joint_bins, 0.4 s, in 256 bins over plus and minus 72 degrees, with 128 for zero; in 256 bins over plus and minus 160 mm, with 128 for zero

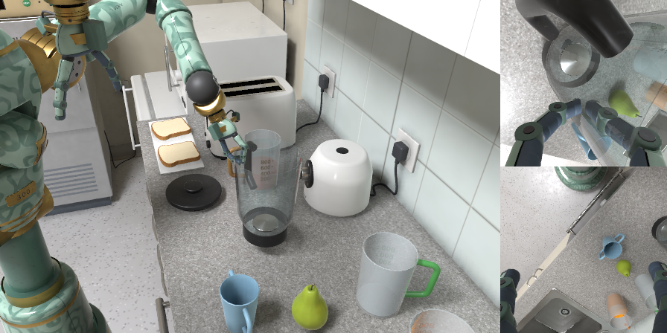R joints 133 19 -93 94 130 -98 -13, 304 7 479, 0 0 -100, 0 100 0, 83, tips 0 -50 96, 0 49 97. L joints -11 109 -18 126 -124 33 58, 338 330 204, 51 -1 -86, 86 -2 51, 0, tips 0 6 95, 0 -4 97. Torso joints 571. Camera 722 -347 720, -39 73 -56, 88 47 0

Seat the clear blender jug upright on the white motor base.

128 128 128 128 128 128 128 255 128 128 128 128 128 128 137 150 128 118 168 123 117 0 128 128 128 128 128 128 128
